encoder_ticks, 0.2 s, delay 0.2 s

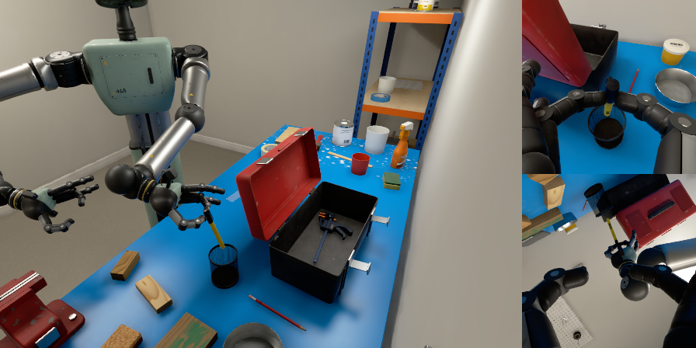R joints 78 64 -115 97 14 33 5, 591 -174 188, 38 90 -22, -80 43 41, 40, tips 0 -30 129, 23 101 131, 0 28 131, -23 103 129. L joints 69 -5 -89 37 48 -104 145, 768 172 236, 42 83 -37, 87 -49 -11, 6, tips 0 15 130, 23 -77 145, 0 -9 131, -23 -77 145. Torso joints 819. Camera 1376 138 714, -82 24 -51, 28 96 0
2938,2779,735,3149,2206,2418,2103,40,0,-30,129,23,101,131,0,28,131,-23,103,129,2834,1996,1039,2467,2592,868,3695,6,0,15,130,23,-77,145,0,-9,131,-23,-77,145,819

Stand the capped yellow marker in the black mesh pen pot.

2937,2778,735,3148,2206,2418,2104,40,0,-30,129,23,104,128,0,27,131,-23,102,129,2774,2009,1045,2473,2620,931,3718,0,0,9,127,23,-77,145,0,-2,127,-23,-77,145,819
